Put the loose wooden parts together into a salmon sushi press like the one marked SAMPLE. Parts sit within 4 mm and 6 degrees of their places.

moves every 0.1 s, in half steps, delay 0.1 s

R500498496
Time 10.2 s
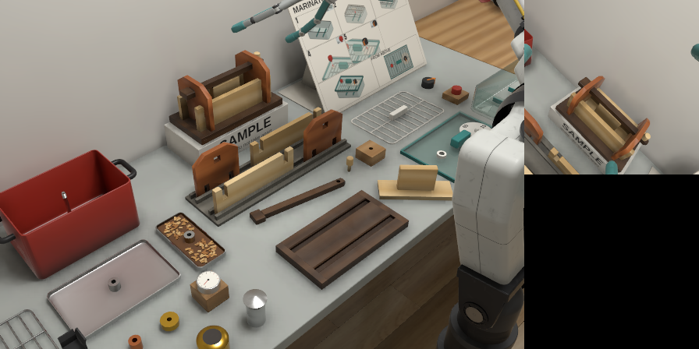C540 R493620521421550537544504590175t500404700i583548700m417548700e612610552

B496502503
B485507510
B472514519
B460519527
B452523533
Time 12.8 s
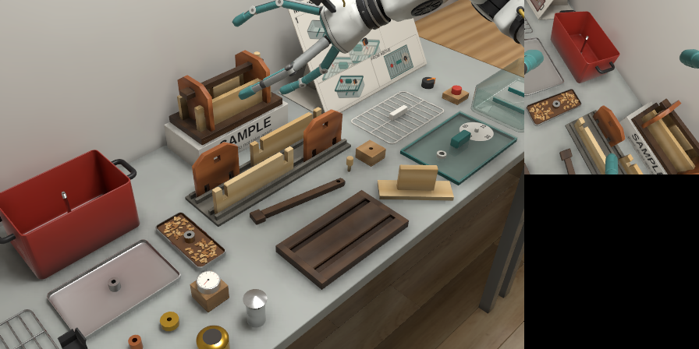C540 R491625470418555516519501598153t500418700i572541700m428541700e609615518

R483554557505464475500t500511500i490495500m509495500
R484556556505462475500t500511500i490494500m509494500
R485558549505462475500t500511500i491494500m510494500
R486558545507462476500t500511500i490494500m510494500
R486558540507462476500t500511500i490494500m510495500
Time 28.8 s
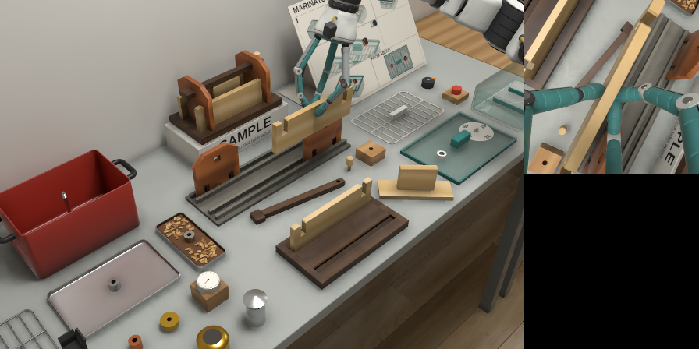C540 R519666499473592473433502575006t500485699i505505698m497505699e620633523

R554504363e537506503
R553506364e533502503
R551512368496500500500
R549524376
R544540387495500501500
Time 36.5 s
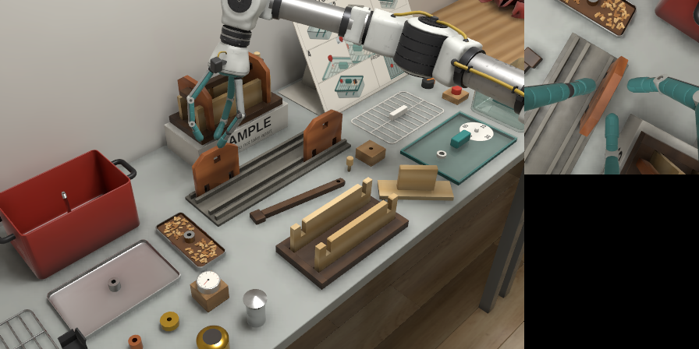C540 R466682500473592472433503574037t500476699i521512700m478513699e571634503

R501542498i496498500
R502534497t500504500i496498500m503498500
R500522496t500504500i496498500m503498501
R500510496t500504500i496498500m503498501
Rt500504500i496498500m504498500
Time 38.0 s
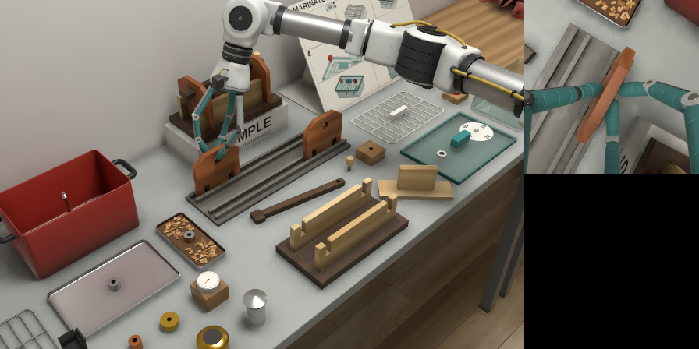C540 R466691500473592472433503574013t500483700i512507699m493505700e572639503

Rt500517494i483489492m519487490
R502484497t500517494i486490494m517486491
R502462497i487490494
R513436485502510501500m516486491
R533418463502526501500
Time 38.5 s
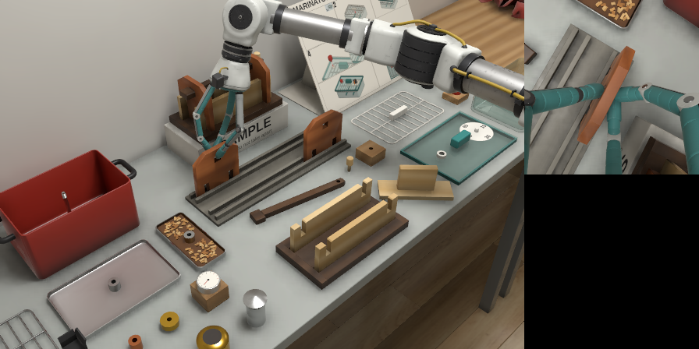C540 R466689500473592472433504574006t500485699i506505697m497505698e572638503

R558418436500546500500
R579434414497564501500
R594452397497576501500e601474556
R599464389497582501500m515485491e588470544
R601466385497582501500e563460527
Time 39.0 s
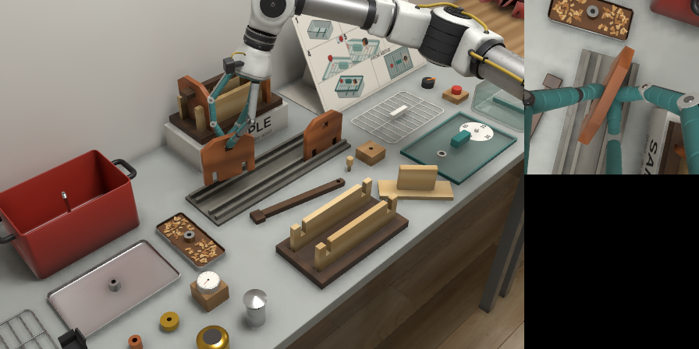C540 R476676489465592482460503592006t500485699i506505697m497505698e587633513

R600468382496582500500e539458513
R597468383496584500500i488489494e516448500
R596468385497584498500
R595468387497584498500m514484492
R595468387497584498500
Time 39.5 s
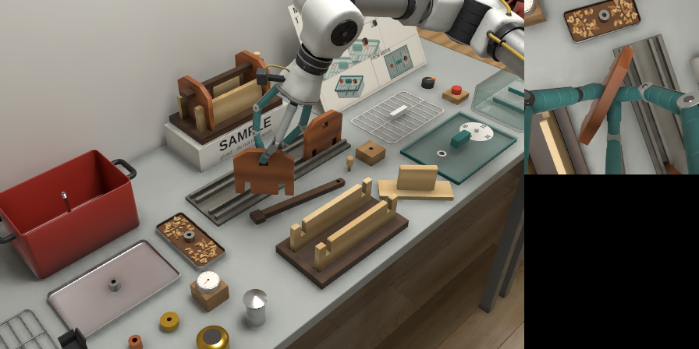C540 R496669468460592503517504598006t500485699i506504697m498505698e595623515

R592474389498582499500
R589486394498580499500e434436446
R573504413498566499500e450436450
R549526443500546500500e468452463
R526530471e488476484
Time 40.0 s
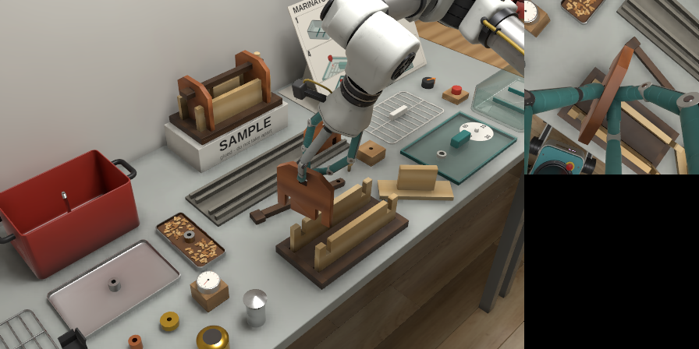C540 R514666448467592523566505575006t500485699i506504697m498504698e583609506

R511524488498512499500m513483492
R504510493498504499500
hold
hold
hold
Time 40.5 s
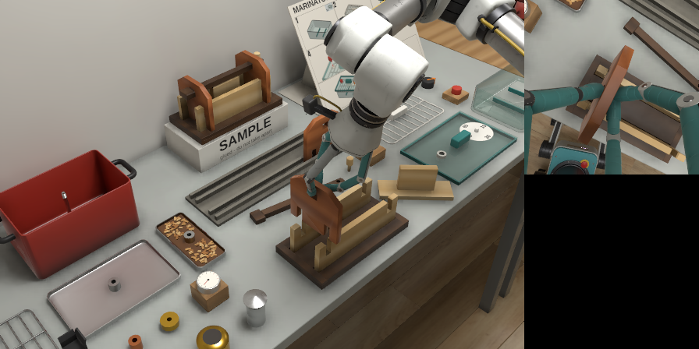C540 R517670445470592526574506567006t500485699i506504697m497504698e581606504

R501498498
R500502500500502500500i489489495m512483492
R500506500499506502500
R500510500
R500512500499506502500
R501512498
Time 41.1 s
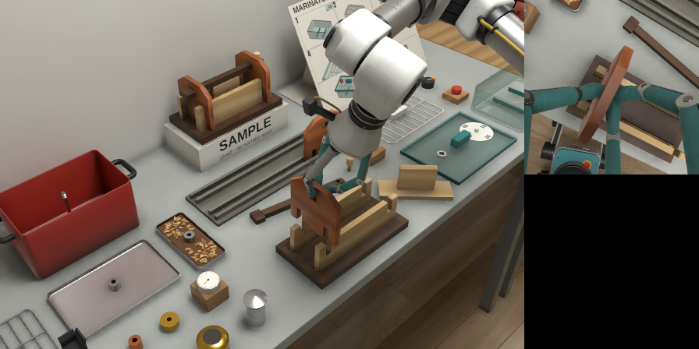C540 R517671445470592526576506565005t500484699i506504698m497504698e581607504

R499512497
R499512497
R499514497
R500514496
R500512496
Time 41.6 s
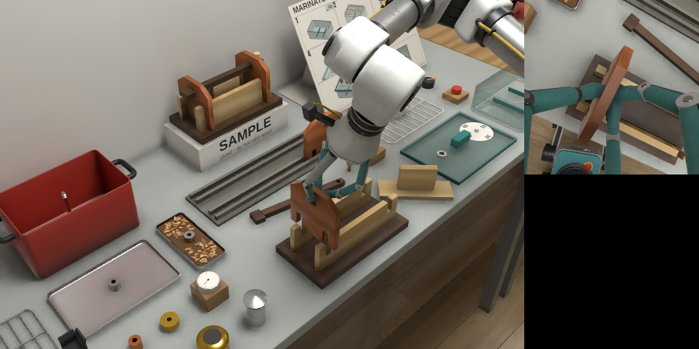C540 R517674445470592526577507564005t500484699i506504698m497504698e580608504

R500512496i490490495m512482492
R500512496
R501512498
R501512498
R501512498
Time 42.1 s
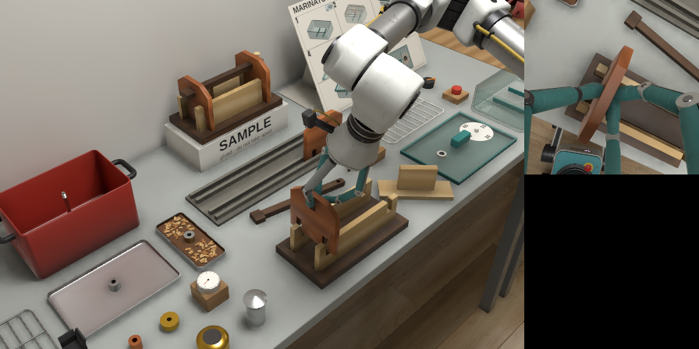C540 R517677445470592526577507564005t500484699i506503698m497503698e580610504

R502512497
R500514496
R500514496
R500514496i491490495m511482492
R502512497
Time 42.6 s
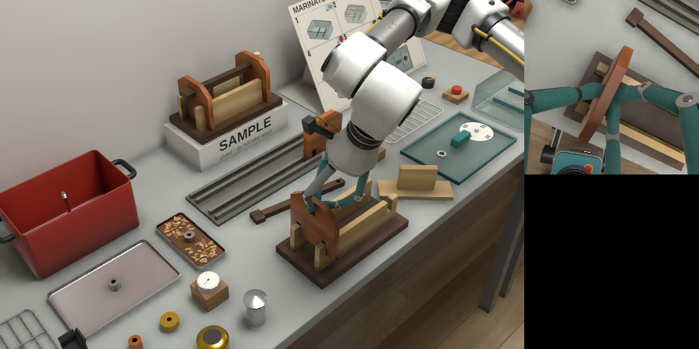C540 R517680445470592526577507564005t500484699i506503698m497503698e579611504

R501512498
R501512498
R499512497
R500512496
R500512496
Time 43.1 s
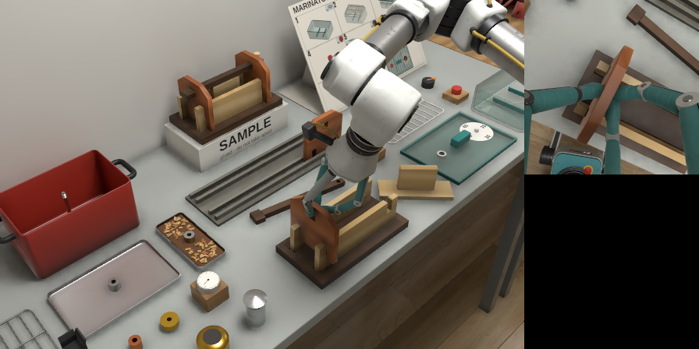C540 R517683445470592526577507564005t500484699i506503697m497503698e579613505

R502512497t500519493i492490495m510482492
R501512498
R501512498
R499512497
R500512496
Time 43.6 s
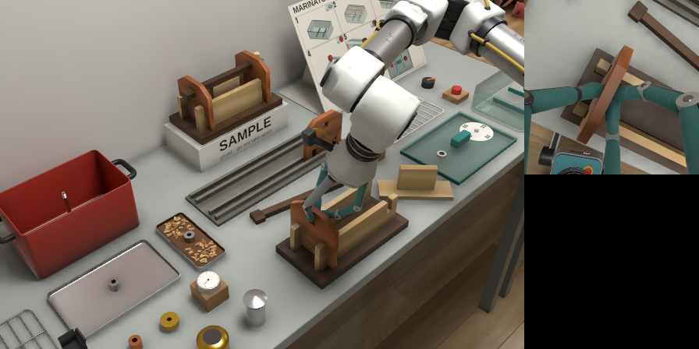C540 R517686445470592526577507564005t500484699i506503697m497503698e579614505

R500512496
R500512496
hold
Ri493490496
hold
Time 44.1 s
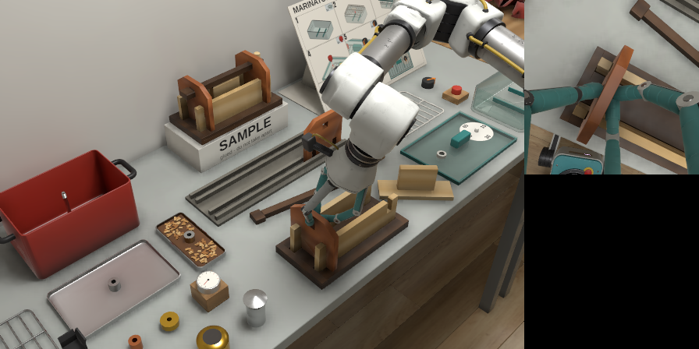C540 R517688445470592526577507564005t500484699i507503697m497503698e578616505

R501502498
R499498497
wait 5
Rt500516495i494492497m509489495
Rt500506498i498497499m503495498
Rt500499500i501500500m499500500
Rt500499500i501500500m499500500
Rt500499500i502501500m498500500
Rt500498500i502501500m498500500
Rt500495500i506503500m494502500
Rt500489500i512507501m481509500
R502498497t500487500i515509501m477512500
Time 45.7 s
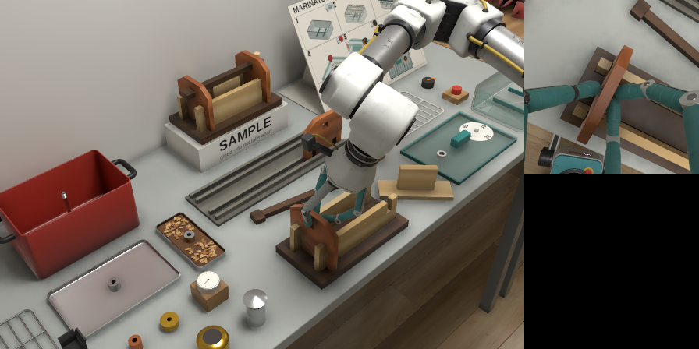C540 R517688445470592526577507564014t500479699i510505698m494505698e578616505

Rt500492500i511507501m484508501
Rt500499500i506504501m494503501
Rt500502500
hold
hold
R499496497
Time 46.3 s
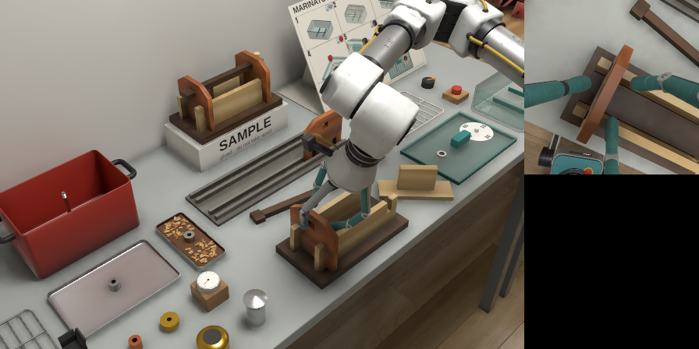C540 R517688445470592526577507564048t500469699i526515699m473515699e578616505

R499480497
R503460499
R522448515500492500500
R546448536499482497500
R573466561499472497500
R593486579500464496500
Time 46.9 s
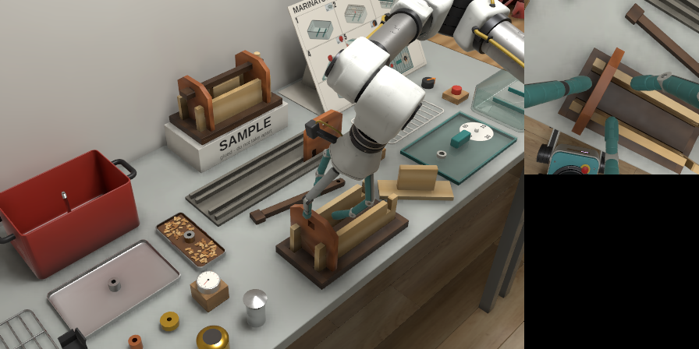C540 R520682447470592525574506567048t500469699i526515699m473515699e583613507

R604504588499460495500
R608512590500458493500
R608514590500456493500e716552546
R606512589501456494500e722552527
R606512589500456496500e728552505
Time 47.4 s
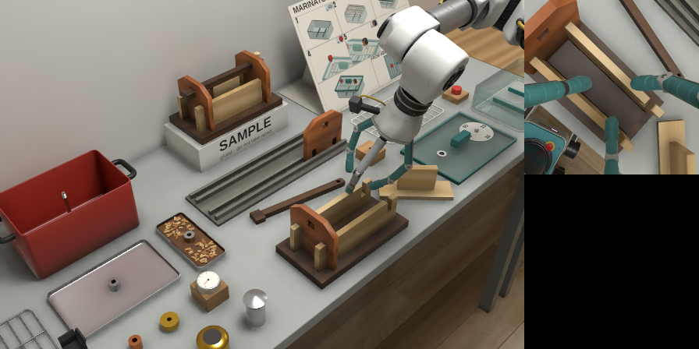C540 R539682464467593515554505584048t500469699i526515699m473515699e618621522

R606514589500456496500
R606514589499456495500
R606512589500456493500
R602512587501458494500
R595516583501460494500
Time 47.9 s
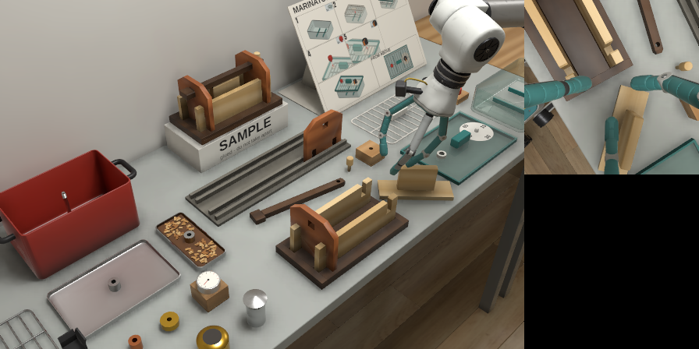C540 R561685482467594504526504597048t500469699i526515699m473515699e662631518

R574524564500468496500
R549530540
R523524516501490498500
R509514505
hold
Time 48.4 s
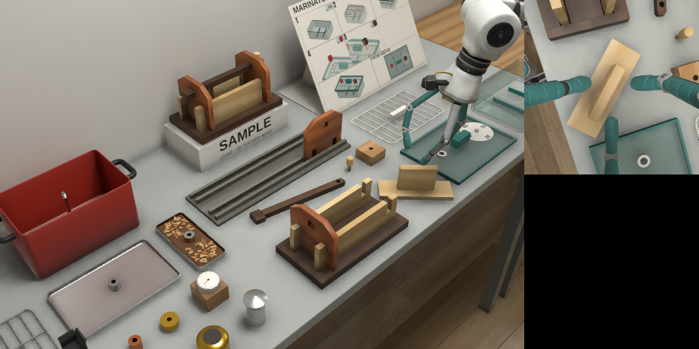C540 R575690494469595498506504600048t500469699i526515699m473515699e684636508

hold
hold
R499510497t500502500i498499500m502499500
R498522496t500504500i496498500m504498500
R498536496500498500500t500504500i496498500m504498500
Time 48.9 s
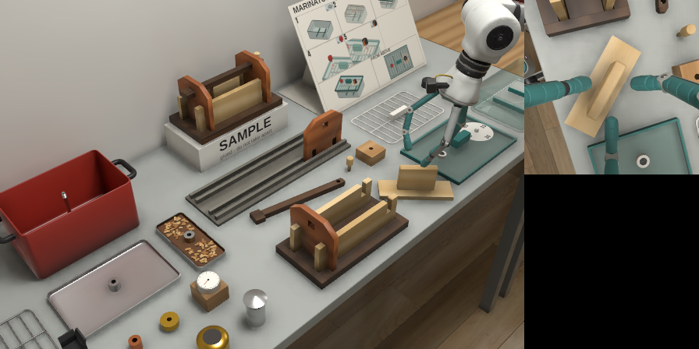C540 R576692495469595498505504600046t500470699i525514699m474515699e684636508

R498540496t500504500i496498500m504498500
R499540497t500504500i496498500m504497500
R499532497t500504500i496498500m504497500
R499520497t500504500i496498500m504498500
Rt500504500i496498500m504498500
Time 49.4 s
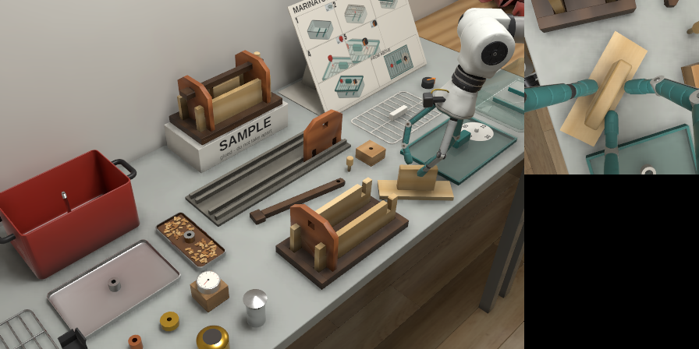C540 R575699495470595498505504600031t500477699i518511699m481511699e685636508

Rt500504500i496498500m504498500
Rt500504500i496497500m504498500
Rt500504500i496497500m504498500
Rt500499500i496497500m504497500
Rt500499500i495497500m504497500
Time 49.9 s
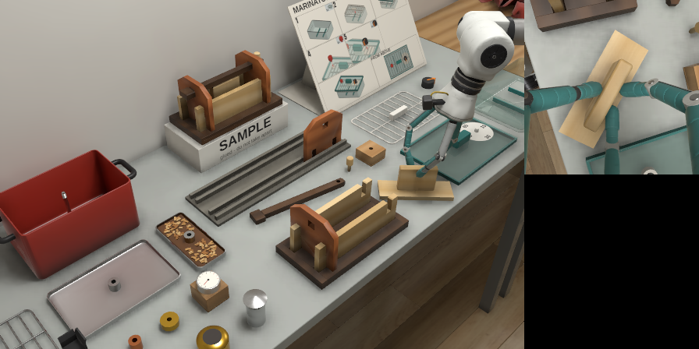C540 R575700495469595498505504600020t500482700i513508700m486509700e685636508

Ri499499500m504497500
Rm504497500
Rm505497500
Rm505496500
Rm505496500
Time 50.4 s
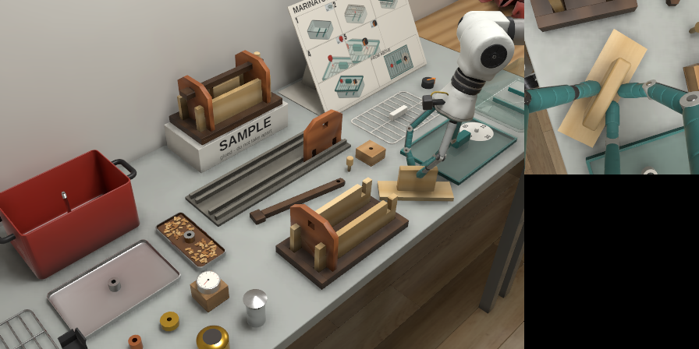C540 R575700495469595498505504600017t500480700i512507700m491506700e685636508

Rm506495499
Rt500507498i492495497m508494496
Rt500513496i484490494m515490492
Rt500519494i480488491m520486489
R499488497t500518494i484490492m517486490
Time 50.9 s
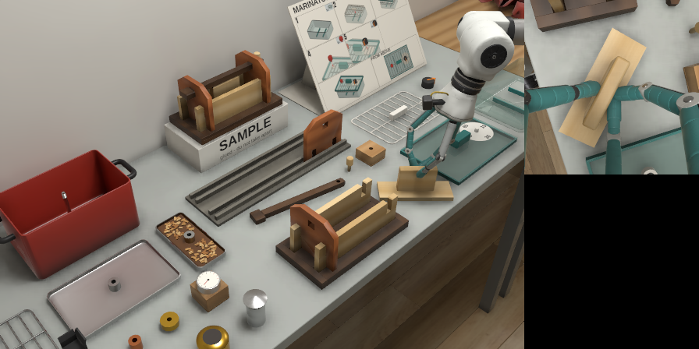C540 R575700495469595498505504600009t500480699i506505698m497505699e685636508

R499468497t500518494i483489492
R498440496
R493410492500496500500
R484390484501492498500
R469378473501484498500
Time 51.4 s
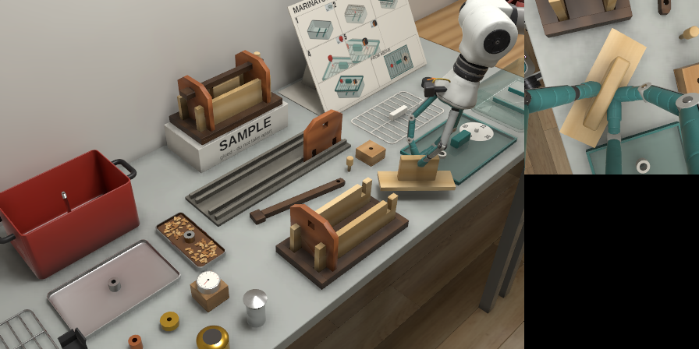C540 R575691494469595498504504600008t500481699i506505698m498505699e684636508

R451388460500476500500e421474540
R433406448500466500500
R421432436500460500500
R413458431500456500500
R409482429500454500500
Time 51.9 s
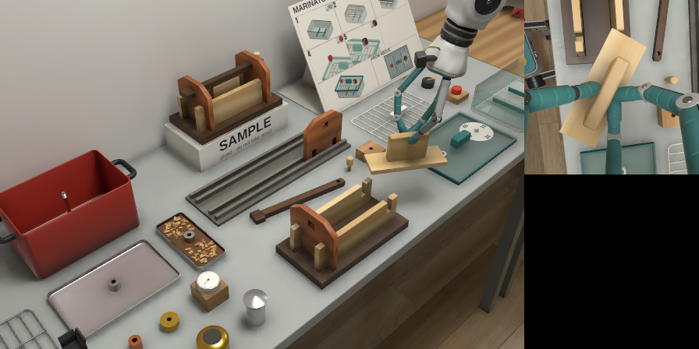C540 R563672485471595492483503599008t500481699i506505698m498505699e666631517

R408498428500452500500
R409508426500452500500e392474519
R409512426499454502500
R412512428499454502500
R415514430499456502500
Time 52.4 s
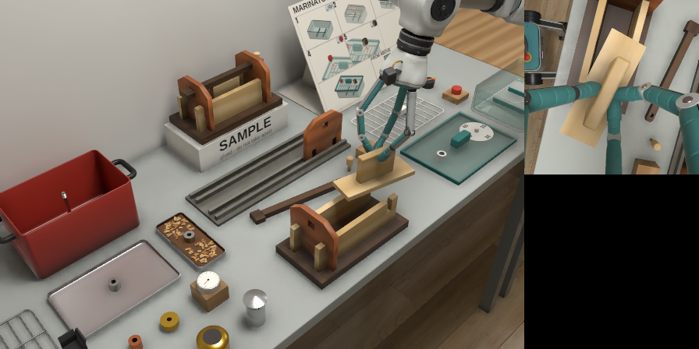C540 R545672471476595483452504588008t500481699i506505698m498505699e640626523

R427520442501464503500
R450530459501474503500
R473528475
hold
R499506495500498500500m516485491
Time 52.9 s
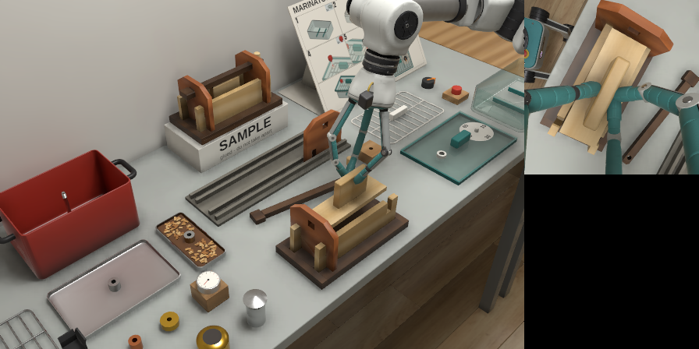C540 R533677462479595478435503576008t500481699i506505698m498505699e622627523

hold
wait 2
R499500497
R498504496500502500500
R496508495498504499500
R496510495
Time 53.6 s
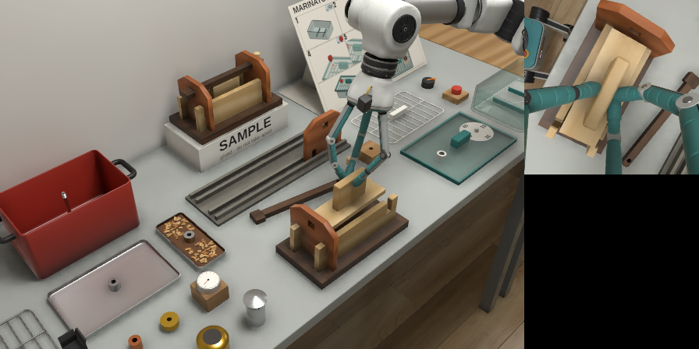C540 R533678461479595478435504576008t500481699i506505698m498505699e621628523

R497510494498504499500
R499510495
R499512495
R500512496
R500512496
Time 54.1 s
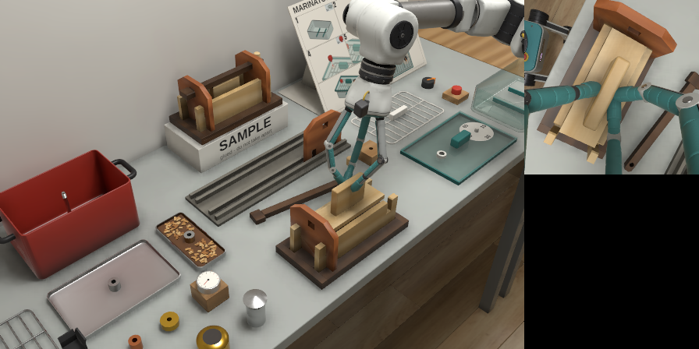C540 R532681461479595477437505577008t500481699i506505698m498505699e621629523

R501512498
R501512498
R501512498
R500512496
R500512496t500518494m515484491
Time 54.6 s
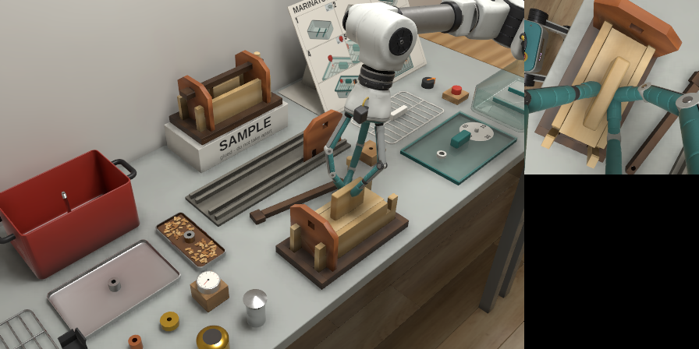C540 R532684461479595477437505577008t500481699i506505698m498505699e621630523

R500512496e504502500
R499512497e509500501
R499512497
R499510497
R502512497
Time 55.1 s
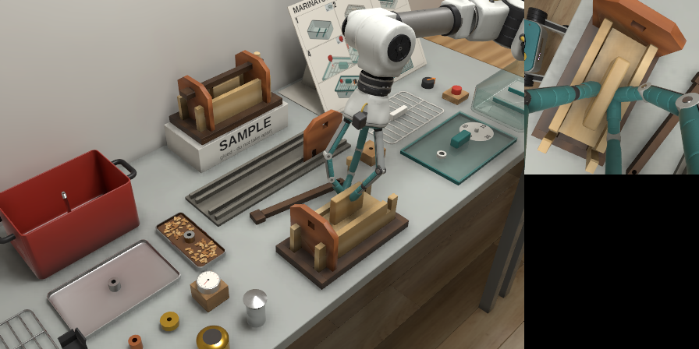C540 R532687461479595477437505577008t500481699i506504698m497504699e621631523

R502512497
R500512496
R500512496
R500512496
R499512497
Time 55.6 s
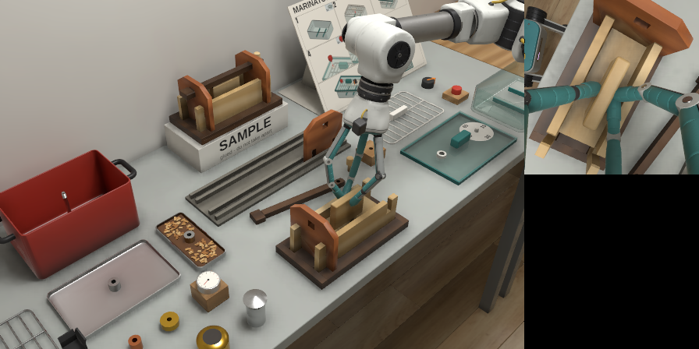C540 R532690461479595477437505577008t500481699i506504698m497504699e621632523

R501512498
R501512498
R500512496
R499510495
R497510494
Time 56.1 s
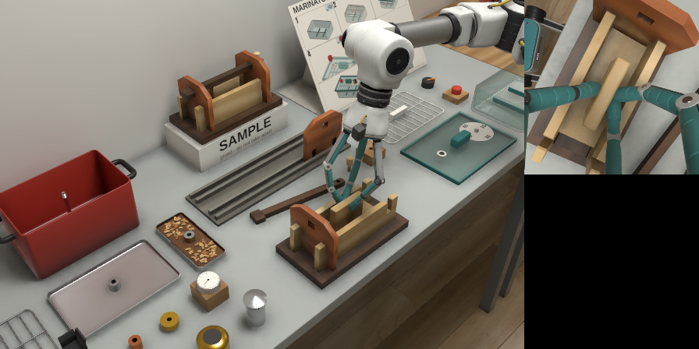C540 R532693461479595477437505577008t500481699i506504698m497504699e622633523

R495508493
R493508492
R495508493
R497508494
hold
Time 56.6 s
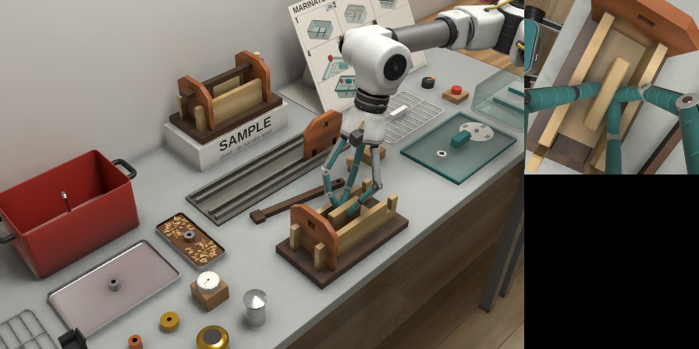C540 R531695460480595477437505577008t500481699i506504698m497504699e620634523

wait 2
Rt500509497i492495496m507492496
Rt500500501i500500501m500500501
Rt500499500i501500500m499500500
Rt500499500i501500500m499501500
Rt500498499i502501499m498500499
Rt500498500i502501500m498501500
Rt500491500i513506501m487505500
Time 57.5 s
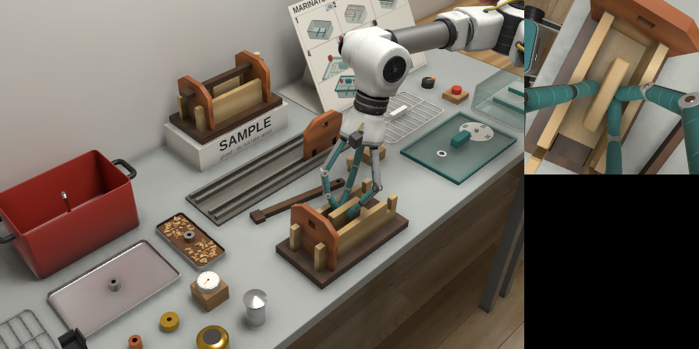C540 R531696460479595477437505577014t500478699i508506698m495506699e620635523

Rt500489500i515508501m480509500
Rt500492500i513506501m483507500
Rt500499500i506503500m492504500
Rm496502500
Rm497502501
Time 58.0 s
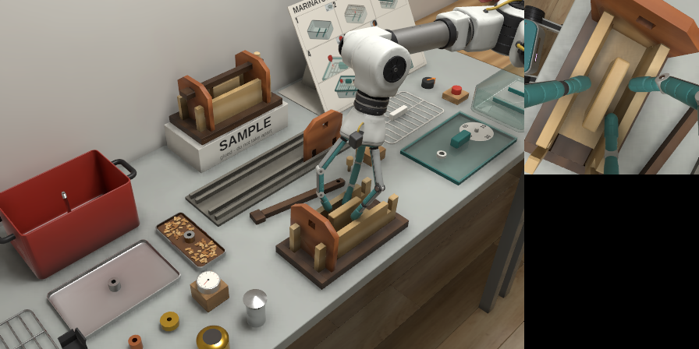C540 R531696460479595477437505577044t500469699i524514699m477513699e620635523

Rt500499501m497502501
hold
R501488498
R501466498t500498500m498503500
R500446516
R498434547t500501499m501500500
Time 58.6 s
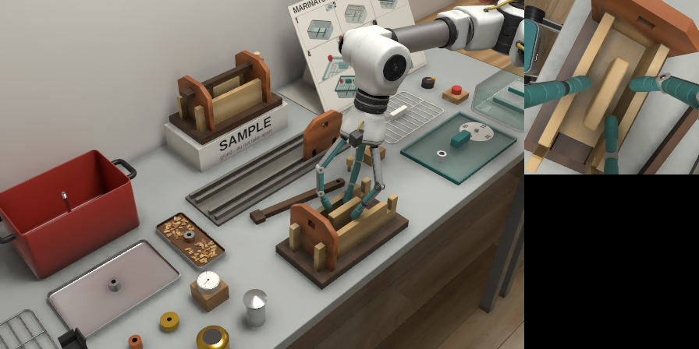C540 R531695460480595477437505577047t500469700i524514699m474515700e620634523

R495440585t500503500
R494454614499498502500t500503500
R493468632t500502500
R494476642499496502500m500499500e545500503
R493478644501498503500
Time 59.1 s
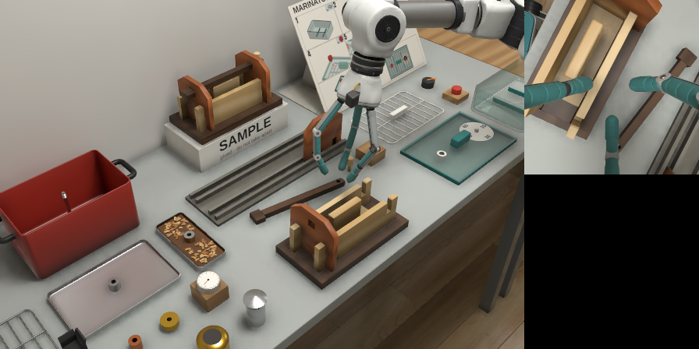C540 R530684477479595477436505577044t500471700i524514699m475515700e627632523

R492480646500498504500
R491480643
R493480644501498503500
R492480641501498503500
R492482638501498503500
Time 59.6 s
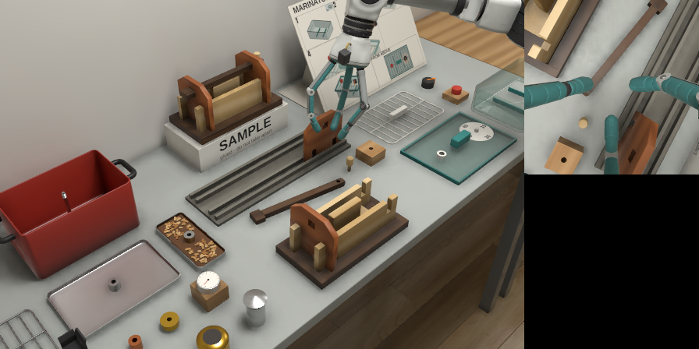C540 R528680507477594475435505576044t500471699i524514699m475514700e631632524

R494492619501498503500
R496508583
R498518547
hold
hold
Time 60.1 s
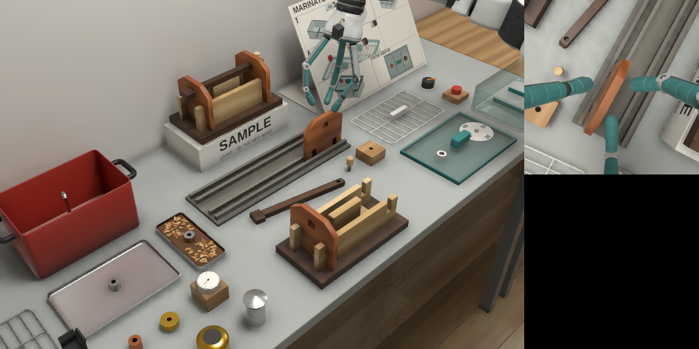C540 R527680529477594474434504575044t500471699i524514699m475514700e627633524

hold
hold
R499510497t500502500i498499500m503499500e500502500
R499524497t500505500i496498500m505498500e502504501
R499538495m505498500
